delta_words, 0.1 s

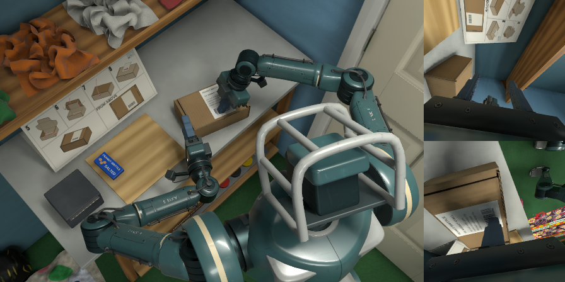R 69 1281 801, -31 94 -15, 46 1 -89, 0. L -40 1210 697, -30 0 96, 0 -100 0, 60. Base. Camera 1360, 3 88 47, 100 -3 0

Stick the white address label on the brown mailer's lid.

R right 1 up 13 away 1 L right 0 B500500500
